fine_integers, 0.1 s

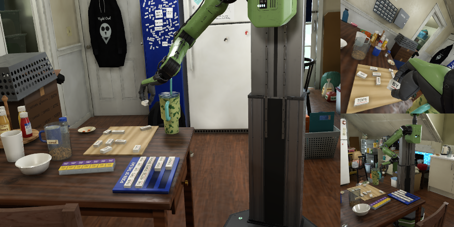R 238 -531 242, -3 -24 -97, -30 -92 24, 21, tips 14 29 124, 23 65 125, 7 65 125, -10 42 57. Base. Camera 1658 306 653, -86 -43 -28, -43 90 -7
23842,-53111,24193,28615,-4469,133,2122,1446,2862,12443,2348,6482,12539,662,6486,12536,-988,4240,5654,0,0,0

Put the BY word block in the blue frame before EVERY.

23909,-53075,24259,28613,-4474,121,625,1567,4236,12066,2261,5838,12393,578,5877,12344,-984,4201,5677,-86,-5,984
